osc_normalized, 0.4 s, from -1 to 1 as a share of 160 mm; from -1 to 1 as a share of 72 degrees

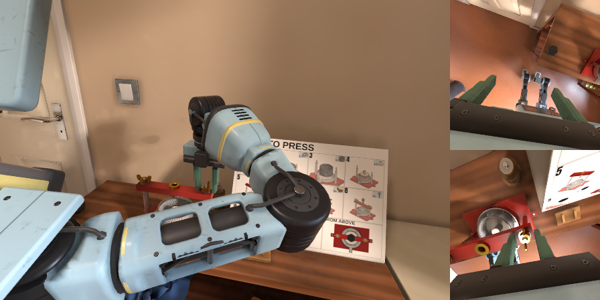R 439 -383 159, 0 0 -100, -17 -99 0, 36. L 388 191 350, 0 0 -100, 0 -100 0, 110. Base. Camera -105 -489 484, 93 10 -36, 12 -99 4

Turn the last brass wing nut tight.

[0.000, 0.000, 0.000, 0.000, 0.000, -0.002, 1.00, 0.000, 0.000, 0.000, 0.000, 0.000, 0.000, -1.00, 0.000, 0.000, 0.000]
